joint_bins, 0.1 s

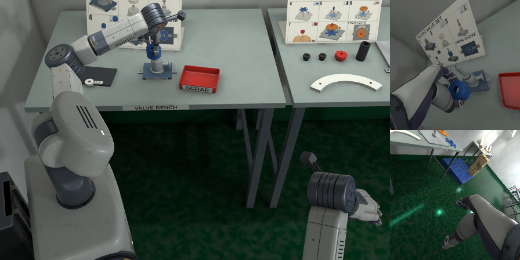R joints 86 42 -55 98 -118 98 -135, 607 -212 237, 0 0 -100, 100 0 0, 96, tips 15 -12 123, 21 106 124, 4 106 125, -13 107 122, -28 104 102. L joints 81 89 -64 93 51 -106 82, 413 674 176, 0 1 -100, 1 -100 -1, 48, tips 15 -15 124, 24 -77 125, 6 -77 125, -10 -43 56, -22 -42 51. Torso joints 617. Base. Camera 117 -511 1046, 25 63 -74, 93 -36 0

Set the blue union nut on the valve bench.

128 128 128 128 128 128 128 255 128 128 128 128 128 128 128 128 128 128 128 128 128 128 128 120 134 121 140 132 138 139 87 128 128 128 128 128 128 128 128 128 128 128 128 128 128 128 128 128 128 128
